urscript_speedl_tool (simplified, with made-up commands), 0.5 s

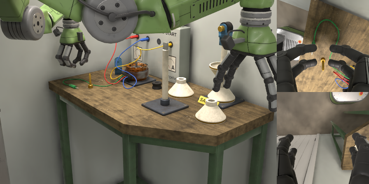R 234 277 742, 0 100 0, -60 0 80, 126, tips 18 -74 147, 18 74 147, -18 74 147, -18 -74 147. L -247 378 1330, 1 100 0, 58 0 82, 24, tips 18 20 130, 18 -20 130, -18 -20 131, -18 20 130. Base. Camera 451, 0 34 94, 100 1 0

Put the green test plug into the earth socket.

right: speedl(in_tool([0.000, 0.000, 0.000, 0.00, 0.00, 0.00]), a=5)
right: rq_move(0)
right: set_thumb([0.000, 0.000, 0.000])
right: set_index([0.000, 0.000, 0.000])
right: set_middle([0.000, 0.000, 0.000])
right: set_ring([0.000, 0.000, 0.000])
left: speedl(in_tool([0.014, -0.054, 0.087, 0.01, 0.00, 0.31]), a=5)
left: rq_move(207)
left: set_thumb([0.000, 0.000, 0.000])
left: set_index([0.000, 0.000, 0.000])
left: set_middle([0.000, 0.000, 0.000])
left: set_ring([0.000, 0.000, 0.000])
set_base([0.000, 0.000, 0.000])
